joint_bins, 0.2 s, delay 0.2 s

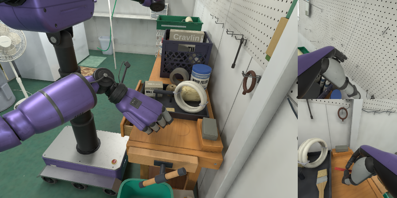R joints 16 53 -52 132 -5 -70 113, 626 -275 50, 36 42 -83, 84 -54 9, 0, tips 29 65 196, 32 97 198, 11 77 116, -17 73 103, -38 71 93. L joints 74 29 -44 133 25 -118 126, 738 172 634, 68 -51 -53, -62 -79 -4, 168, tips 26 19 216, 37 -182 218, 7 -183 219, -22 -184 213, -49 -181 180. Torso joints 626. Camera 650 -876 597, -12 81 -58, 99 16 3

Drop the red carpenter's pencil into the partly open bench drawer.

118 137 123 139 104 133 135 0 128 128 128 128 128 128 128 128 126 128 129 127 128 129 127 128 128 128 128 128 128 128 255 128 128 128 128 128 128 128 128 128 128 128 128 128 128 128 128
